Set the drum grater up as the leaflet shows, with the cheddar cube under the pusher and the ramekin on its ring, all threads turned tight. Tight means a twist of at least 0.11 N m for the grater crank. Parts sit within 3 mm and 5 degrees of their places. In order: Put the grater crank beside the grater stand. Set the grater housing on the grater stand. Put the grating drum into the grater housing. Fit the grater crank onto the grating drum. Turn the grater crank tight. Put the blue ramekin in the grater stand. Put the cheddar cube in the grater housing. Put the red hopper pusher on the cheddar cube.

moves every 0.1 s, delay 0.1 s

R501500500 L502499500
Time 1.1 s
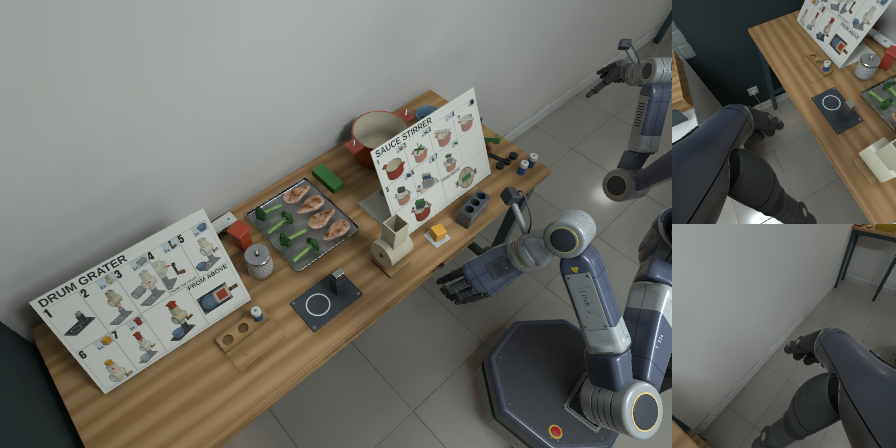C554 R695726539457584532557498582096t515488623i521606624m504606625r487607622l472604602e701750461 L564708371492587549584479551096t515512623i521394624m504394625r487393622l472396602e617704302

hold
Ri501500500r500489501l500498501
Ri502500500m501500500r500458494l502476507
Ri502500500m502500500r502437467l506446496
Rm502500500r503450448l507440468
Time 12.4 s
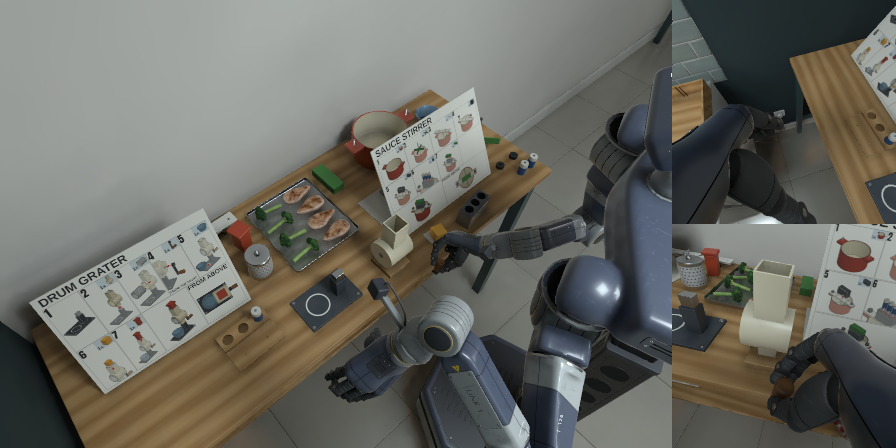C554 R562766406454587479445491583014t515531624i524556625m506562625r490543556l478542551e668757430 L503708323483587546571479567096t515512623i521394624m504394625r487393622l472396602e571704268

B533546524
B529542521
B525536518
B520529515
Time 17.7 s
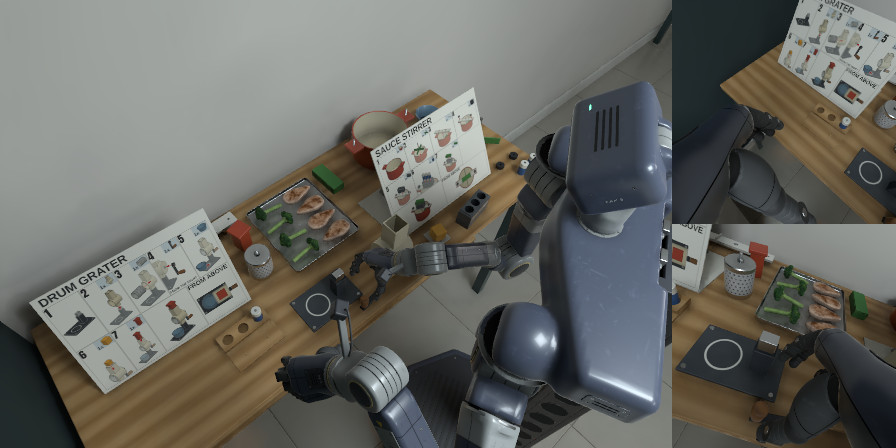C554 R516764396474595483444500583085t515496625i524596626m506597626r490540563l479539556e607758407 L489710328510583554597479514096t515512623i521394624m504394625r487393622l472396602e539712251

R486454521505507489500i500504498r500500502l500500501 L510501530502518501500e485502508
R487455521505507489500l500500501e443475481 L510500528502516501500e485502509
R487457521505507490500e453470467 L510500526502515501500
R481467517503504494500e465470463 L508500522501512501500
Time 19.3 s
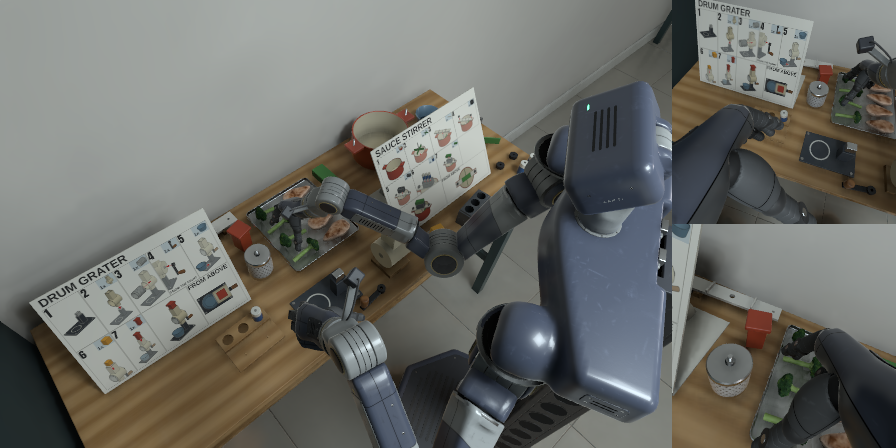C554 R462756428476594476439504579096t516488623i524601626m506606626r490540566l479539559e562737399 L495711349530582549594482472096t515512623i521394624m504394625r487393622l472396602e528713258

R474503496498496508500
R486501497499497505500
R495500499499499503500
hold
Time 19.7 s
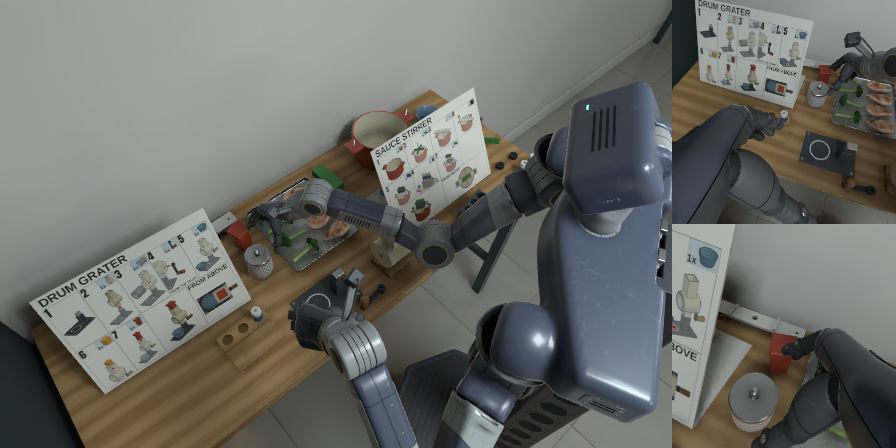C554 R449758427468590471433500574096t516488623i524601626m506606626r490540566l479539559e557733402 L495711348530582549594481472096t515512623i521394624m504394625r487393622l472396602e528713258

hold
hold
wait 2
L503499501
hold
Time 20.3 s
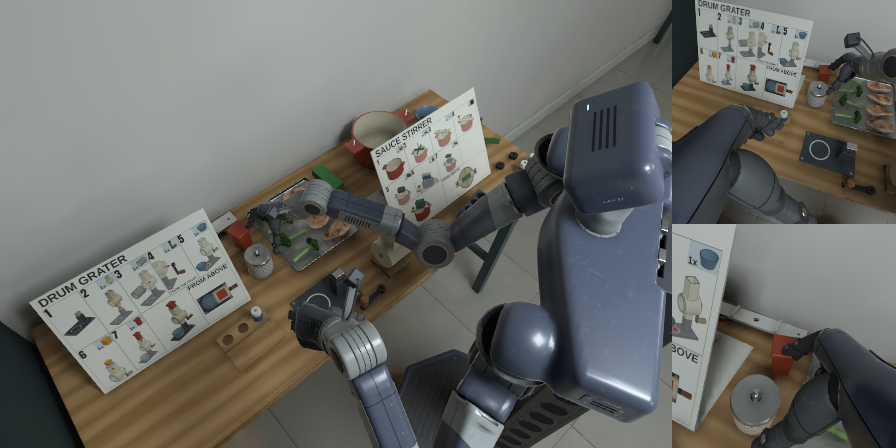C554 R449758427467590471433500575096t516488623i524601626m506606626r490540566l479539559e557733402 L495711348530582549594481472096t515512623i521394624m504394625r487393622l472396602e528713258

hold
hold
hold
hold
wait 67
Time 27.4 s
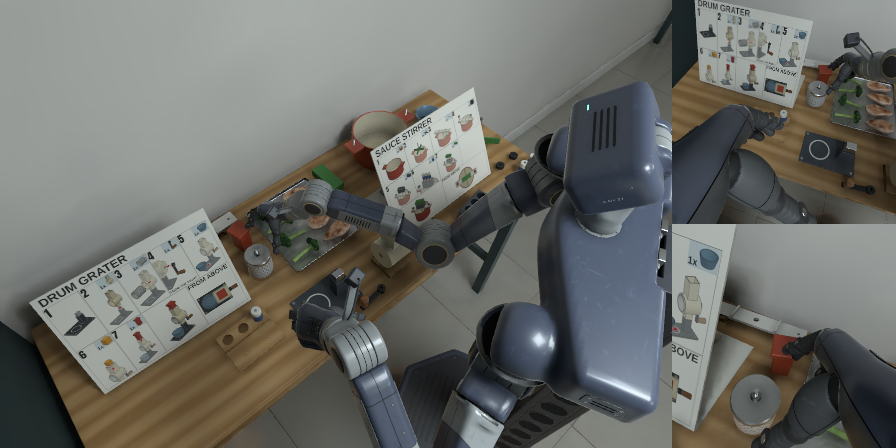C554 R449758427467590471433500575096t516488623i524603625m506606626r490540566l479539559e557733402 L495711349530582549594481472096t515512623i521394624m504394625r487393622l472396602e528713258

hold
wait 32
R499511498
R495522495t499507502i500496501m500497500
R494525494i500495501m500496500
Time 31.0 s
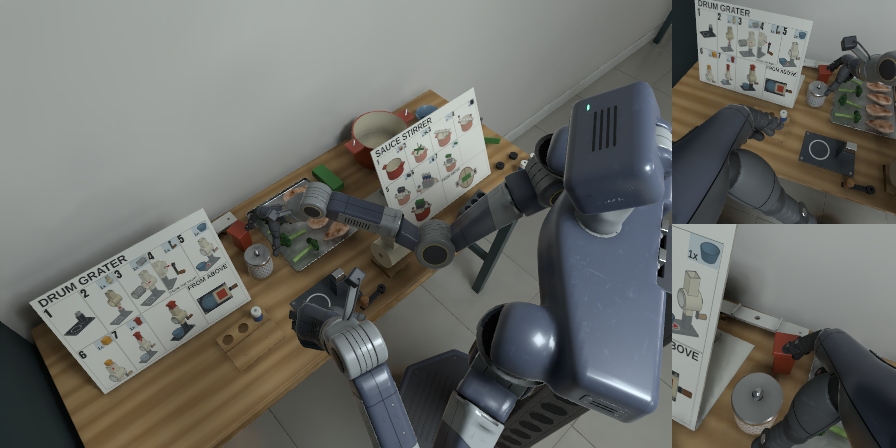C554 R448762426467590471433500575096t515488623i524604625m506606626r490540566l479539559e558733402 L495711349530582549594482472096t515512623i521394624m504394625r487393622l472396602e528713258

R495520494t500506501i500497500m500496500
R496518495m500496500
R496517495i500504498m500496500
R496517495
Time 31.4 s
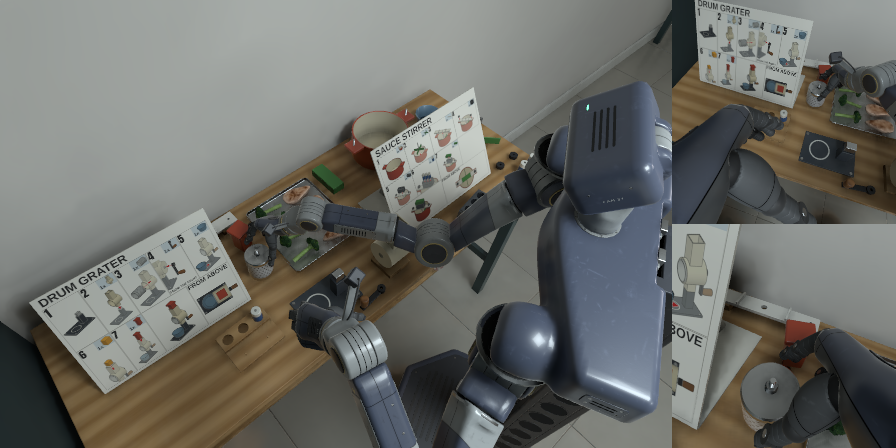C554 R445771423467590471433500575087t515496625i523595627m506600625r490540566l479539559e557733403 L495711349530582549594481472096t515512623i521394624m504394625r487393622l472396602e528713258

R496515496t500502500i500507498m501500500
R498509498t500507501i500504499m500498500r500500498l500500499
Rt500512502i500501500m500495500r500500497l501500497
Rr500500497
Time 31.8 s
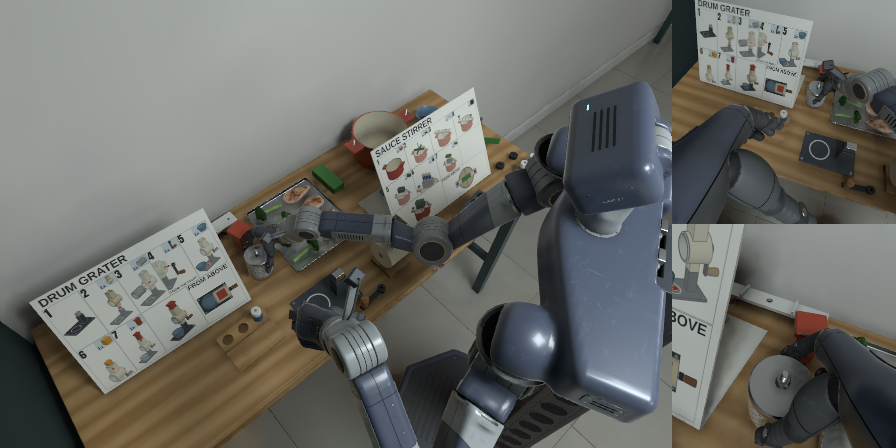C554 R443777422467590471433500575083t515500625i523597627m506598625r490540565l478539559e556731404 L495711349530582549594481472096t515512623i521394624m504394625r487393622l472396602e528713258

Rt500499499i501503499r500500502l500500501
Rt499491498i501506498m500495500
hold
Ri500506498m500495499
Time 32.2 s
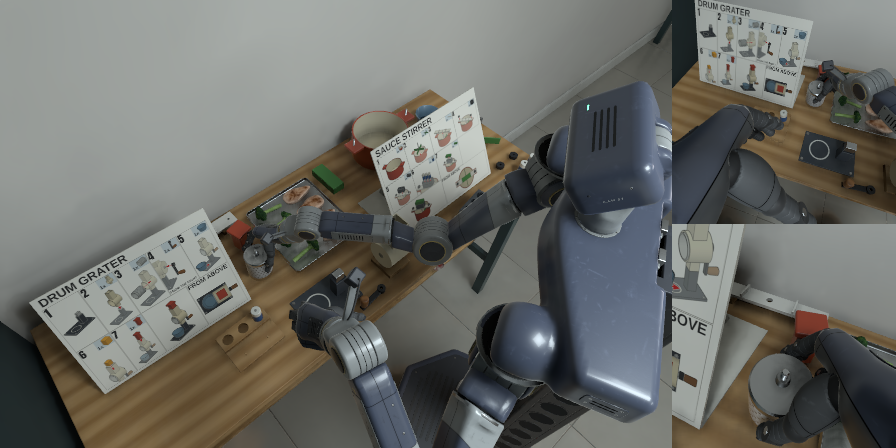C554 R443777422467590471433500575080t515500625i524598627m506591625r490540565l478539559e556731403 L495711349530582549594481472096t515512623i521394624m504394625r487393622l472396602e528713258

Rt500498500m500495500
Rm500495500
Rt500506501i500502500m500498500
Rt501519501i500495501m500494499r500500498l501500498
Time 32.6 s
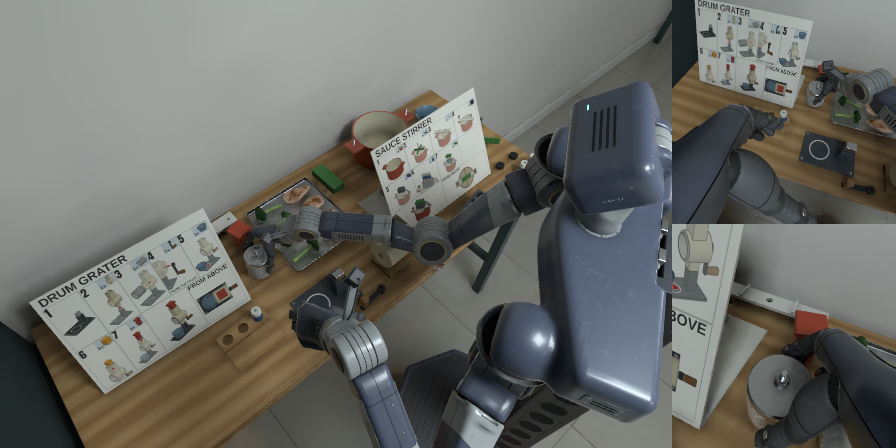C554 R443777422467590471433500575082t515496624i523600626m506586625r490540566l478539559e556731403 L495711349530582549594481472096t515512623i521394624m504394625r487393622l472396602e528713258

Rt501531499i500488502m500488498r500500497
Rt501530498i499487503m500486498r500500497l501501497
Rt501528497i499489502m500481497r500500497
Rt501527496i499491500m500479496r500500497l501500498
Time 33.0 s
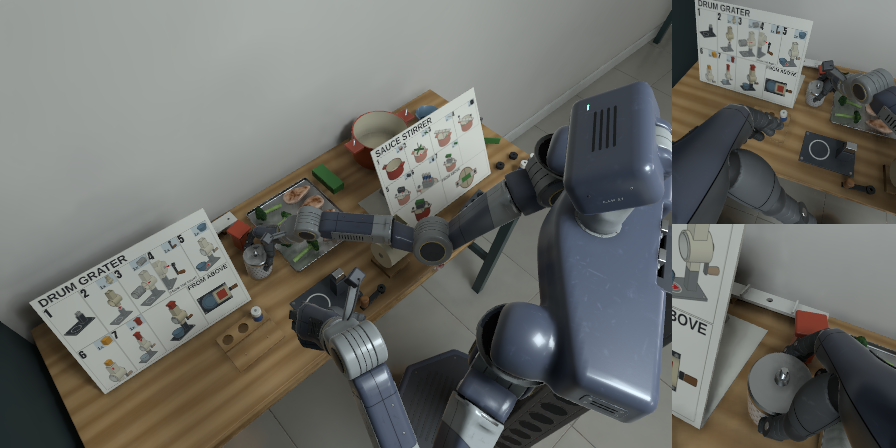C554 R443777422467590471433500575067t516508625i523592628m506587625r490540563l479540556e556731403 L495711349530582549594481472096t515512623i521394624m504394625r487393622l472396602e528713258

Rr500500497l500500498
Rt500528496i500493500r500500497l500500498
Rt500529496i500497500l500500498
Rr500501497l500501498
hold
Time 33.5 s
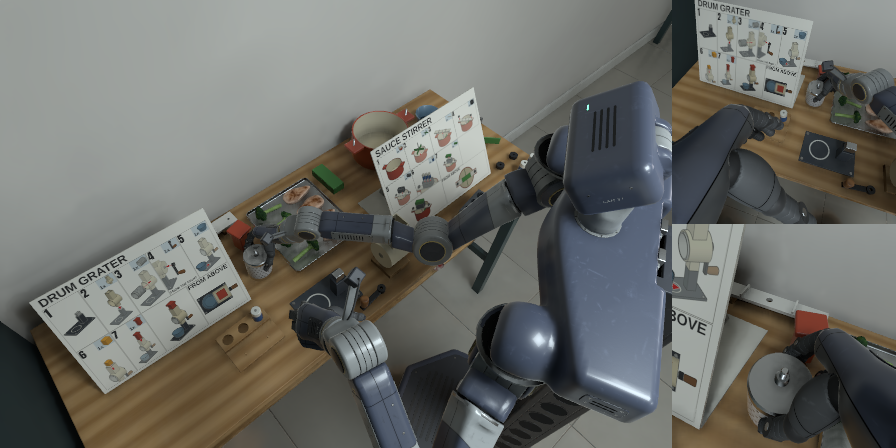C554 R443777422467590471433500575065t516507625i523588628m506586625r490540559l479540554e556732403 L495711349530582549594481472096t515512623i521394624m504394625r487393622l472396602e528713258

R501498500
Rr499501499l500501499
hold
hold
